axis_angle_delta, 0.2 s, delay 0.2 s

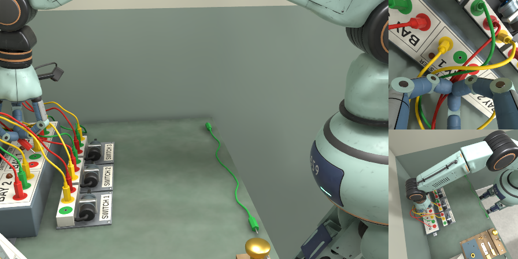R 673 -54 110, 11 -1 -99, -23 97 -4, 1, tips 0 -9 133, 5 3 130, -8 6 133. Base. Camera 455 749 483, -14 -90 -42, -99 15 0

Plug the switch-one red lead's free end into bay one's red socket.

position: -0.9 1.0 -0.1; rotation: -0.27 -0.96 0.00 14.8; gripper: 0.0; thumb: 0.0 0.6 -0.4; index: -0.4 -0.2 -0.2; middle: 0.8 -0.6 -0.6
base: 0.0 0.0 0.0
